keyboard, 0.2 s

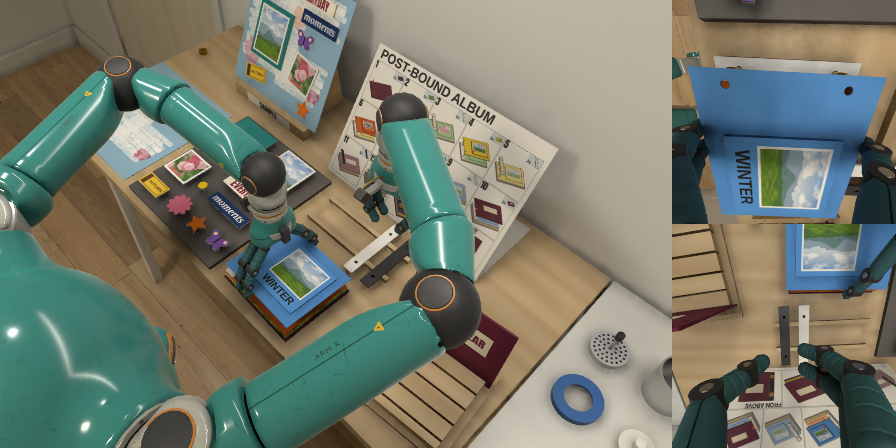R 98 790 630, 0 100 1, -70 0 72, 30, tips 0 -24 145, 12 23 147, -12 23 146. L -101 912 615, 5 100 -7, 74 2 67, 126, tips 0 84 140, 12 -84 140, -12 -84 140. Base. Camera 963, 0 79 62, 100 -1 0

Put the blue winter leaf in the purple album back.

R> x1 L> a5 f4 w5
